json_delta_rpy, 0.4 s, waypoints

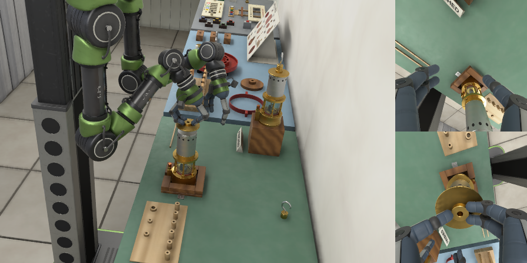R 333 -47 1106, 0 2 -100, -98 20 1, 19, tips 0 -21 129, 12 16 130, -12 14 131. L 426 96 1071, 0 0 -100, 59 -81 0, 76, tips 0 47 145, 12 -46 147, -12 -46 147. Base. Camera 421 -1333 1901, -3 84 -54, 99 9 8

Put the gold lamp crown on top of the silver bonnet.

{"right": {"position": {"x": 0.5, "y": 0.1, "z": -10.9}, "grip": 0.03, "thumb": {"thumb_x": 0.0, "thumb_y": 6.5, "thumb_z": -2.5}, "index": {"index_x": 0.0, "index_y": -7.0, "index_z": -4.5}, "middle": {"middle_x": 0.0, "middle_y": -6.4, "middle_z": -3.1}}, "left": {"position": {"x": -0.2, "y": -0.1, "z": 0.1}, "thumb": {"thumb_x": 0.0, "thumb_y": 0.5, "thumb_z": 0.0}, "index": {"index_x": 0.0, "index_y": -0.4, "index_z": 0.0}, "middle": {"middle_x": 0.0, "middle_y": -0.4, "middle_z": 0.0}}, "base": {"forward": 0.1, "left": 0.0, "turn_left": 0.0}}
